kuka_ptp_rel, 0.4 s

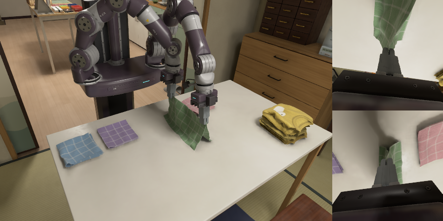R joints -50 18 25 93 0 44 47, 317 113 901, 0 0 -100, -5 100 0, 2. L joints -9 39 0 93 -2 37 12, 549 116 899, 20 -1 -98, -2 100 -1, 2. Torso joints 626. Base. Camera 1063 -414 1420, -69 47 -56, 54 84 4

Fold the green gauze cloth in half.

R: PTP_REL {A1 -1.44, A2 -0.15, A3 -3.00, A4 -2.81, A5 -0.16, A6 5.95, A7 3.99}
R: GRIP(0.0)
L: PTP_REL {A1 1.40, A2 -4.16, A3 -0.68, A4 1.89, A5 0.03, A6 0.34, A7 -2.06}
L: GRIP(0.0)
